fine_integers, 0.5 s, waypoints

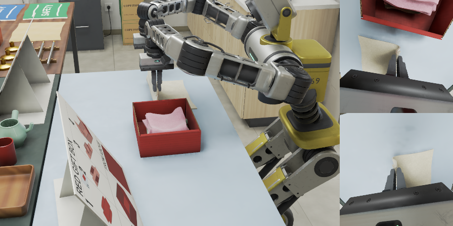R 451 -246 89, 0 -1 -100, -100 -10 0, 5. L 428 -34 89, 0 0 -100, 99 10 0, 5. Base. Camera 467 1355 739, -5 -88 -48, -100 6 -1
45081,-24580,8932,23256,-21045,62,467,42838,-3427,8906,-21042,-23325,14,468,0,0,0

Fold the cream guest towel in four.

40200,-25065,8239,23229,-21033,12,516,37826,-3967,8211,-21022,-23297,45,527,4,5,-1
